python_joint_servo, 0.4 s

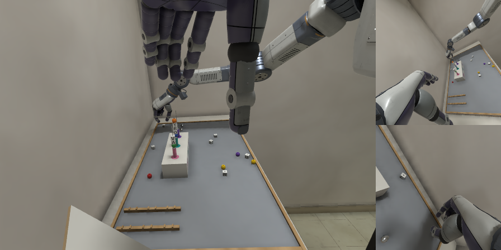R joints 33 45 -25 63 48 -47 -23, 645 -509 80, 7 -27 -96, 97 25 -1, 13, tips 15 27 124, 15 67 126, 6 43 74, -10 40 66, -21 39 60. L joints 42 49 -24 120 88 -75 -15, 479 151 363, 11 -23 -97, -40 88 -26, 96, tips 15 12 123, 21 -106 124, 4 -106 125, -13 -107 122, -28 -104 102. Torso joints 850. Base. Camera 493 349 408, 3 -92 -39, -100 -1 -7
right.servo_j([0.572, 0.792, -0.443, 1.094, 0.846, -0.816, -0.394])
right.gripper.move(0.013)
right.move_thumb(0.015, 0.027, 0.124)
right.move_index(0.015, 0.067, 0.126)
right.move_middle(0.006, 0.043, 0.074)
right.move_ring(-0.010, 0.040, 0.066)
right.move_little(-0.021, 0.039, 0.060)
left.servo_j([0.740, 0.857, -0.415, 2.088, 1.538, -1.315, -0.263])
left.gripper.move(0.096)
left.move_thumb(0.015, 0.012, 0.123)
left.move_index(0.021, -0.106, 0.124)
left.move_middle(0.004, -0.106, 0.125)
left.move_ring(-0.013, -0.107, 0.122)
left.move_little(-0.028, -0.104, 0.102)
torso.move(0.850)
base.move(0.000, 0.000, 0.000)

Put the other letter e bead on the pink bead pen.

right.servo_j([0.623, 0.737, -0.441, 0.936, 0.637, -0.755, -0.221])
right.move_middle(0.006, 0.044, 0.073)
left.servo_j([0.739, 0.858, -0.414, 2.089, 1.539, -1.314, -0.263])
